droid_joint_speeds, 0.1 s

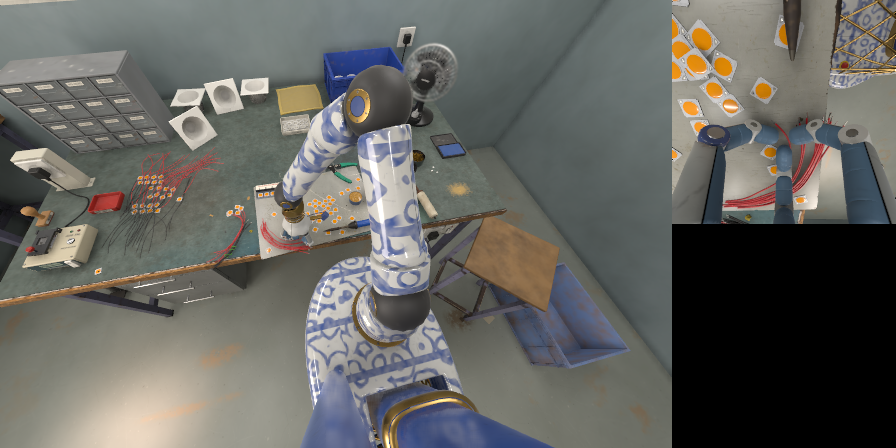R joints 3 38 38 127 -49 30 -76, 370 181 764, 0 0 -100, -87 50 0, 14, tips 0 -15 133, 13 7 132, -12 7 132. Torso joints 474. Base. Camera 4 137 1481, 48 -11 -87, -22 -98 0

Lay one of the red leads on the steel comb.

[0.00, 0.00, 0.00, 0.00, 0.00, 0.00, 0.00, 0.94, 0.000, 0.025, -0.001, -0.024, -0.019, 0.003, 0.030, -0.018, 0.001, 0.000, 0.000, 0.000, 0.00]
